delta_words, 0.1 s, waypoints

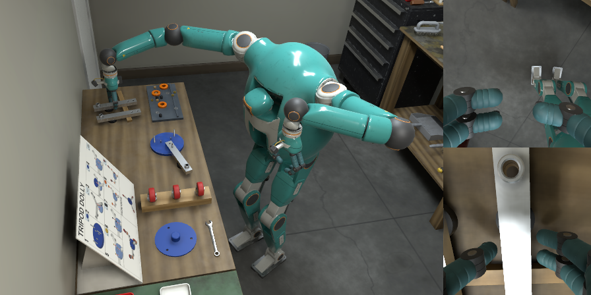R -431 1157 1600, 0 100 -1, -37 1 93, 39, tips 0 -28 145, 12 27 146, -12 27 147. L 257 974 1027, 0 100 0, -62 0 79, 26, tips 0 23 129, 12 -21 131, -12 -21 131. Base. Camera 1187, 3 66 75, 100 -5 0

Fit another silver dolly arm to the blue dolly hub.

R right 0 tipaway 0 close 18t500507500i500493500m500493500 L down 1 open 1t500501500i500501499m500501499 B500500500
